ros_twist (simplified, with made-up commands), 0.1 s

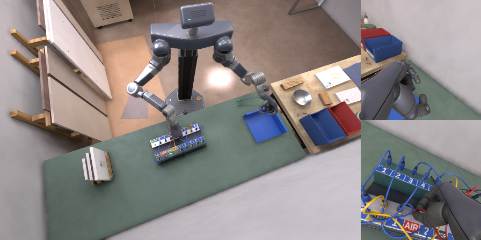R 569 -105 948, -5 23 -97, 99 16 -1, 0, tips 16 36 125, 16 55 126, 6 43 68, -10 41 61, -21 40 55. L 553 431 1173, 73 -22 -64, -29 -96 0, 14, tips 17 -26 107, 18 -68 108, 7 -44 74, -10 -40 66, -22 -39 60. Base. Camera 898 -150 2131, -35 4 -94, 7 100 1

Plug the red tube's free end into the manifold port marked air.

right_twist: {linear: {x: 0.002, y: -0.003, z: 0.001}, angular: {x: 0.00, y: 0.00, z: 0.68}}
right_gripper: {position: 0.001}
right_thumb: {thumb_x: 0.000, thumb_y: 0.000, thumb_z: 0.000}
right_index: {index_x: 0.000, index_y: 0.000, index_z: 0.000}
right_middle: {middle_x: 0.000, middle_y: 0.000, middle_z: 0.000}
right_ring: {ring_x: 0.001, ring_y: -0.010, ring_z: 0.010}
right_little: {little_x: 0.000, little_y: 0.000, little_z: 0.000}
left_twist: {linear: {x: 0.000, y: 0.000, z: 0.000}, angular: {x: 0.00, y: 0.00, z: 0.00}}
left_gripper: {position: 0.015}
left_thumb: {thumb_x: 0.000, thumb_y: 0.000, thumb_z: 0.000}
left_index: {index_x: 0.000, index_y: 0.000, index_z: 0.000}
left_middle: {middle_x: 0.000, middle_y: 0.000, middle_z: 0.000}
left_ring: {ring_x: 0.000, ring_y: 0.000, ring_z: 0.000}
left_little: {little_x: 0.000, little_y: 0.000, little_z: 0.000}
cmd_vel: {linear: {x: 0.000, y: 0.000}, angular: {z: 0.00}}
